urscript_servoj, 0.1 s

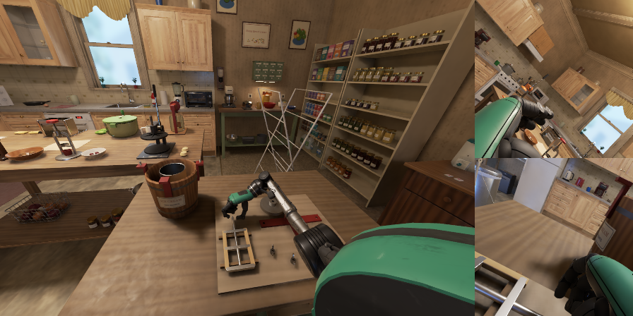R joints 35 32 5 55 80 -98 -76, 490 -360 842, -9 39 -92, 43 84 31, 15, tips 17 26 106, 18 68 108, 6 44 74, -10 40 66, -21 39 59. L joints 18 -2 16 132 18 -44 67, 531 252 1245, 83 -54 9, -51 -82 -25, 96, tips 15 12 123, 21 -106 124, 4 -106 125, -13 -107 122, -28 -104 102. Torso joints 282. Base. Head -36 23. Camera 98 -83 1371, 71 -54 -45, -59 -81 3
servoj([0.6165, 0.5589, 0.0829, 0.9576, 1.3959, -1.7043, -1.3339]) # right
rq_move(216) # right
set_thumb([0.017, 0.026, 0.106]) # right
set_index([0.018, 0.068, 0.108]) # right
set_middle([0.006, 0.044, 0.074]) # right
set_ring([-0.010, 0.040, 0.066]) # right
set_little([-0.021, 0.039, 0.059]) # right
servoj([0.3218, -0.0289, 0.2782, 2.3000, 0.3076, -0.7762, 1.1650]) # left
rq_move(0) # left
set_thumb([0.015, 0.012, 0.123]) # left
set_index([0.021, -0.106, 0.124]) # left
set_middle([0.004, -0.106, 0.125]) # left
set_ring([-0.013, -0.107, 0.122]) # left
set_little([-0.028, -0.104, 0.102]) # left
set_torso([0.282])
set_base([0.000, 0.000, 0.0000])
set_head([-0.6324, 0.3929])

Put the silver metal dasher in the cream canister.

servoj([0.6280, 0.5589, 0.0778, 0.9276, 1.3908, -1.7002, -1.3543]) # right
rq_move(215) # right
set_index([0.018, 0.068, 0.107]) # right
